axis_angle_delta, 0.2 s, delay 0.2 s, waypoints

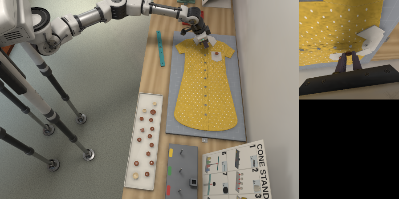R 1015 -58 65, 46 -12 -88, 24 97 -1, 18. Base. Camera 438 -766 984, 16 46 -88, 94 -33 0

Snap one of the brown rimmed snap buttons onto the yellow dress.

position: 1.2 0.6 -0.4; rotation: 0.17 -0.88 0.44 0.6; gripper: 0.0
base: 0.0 0.0 0.0
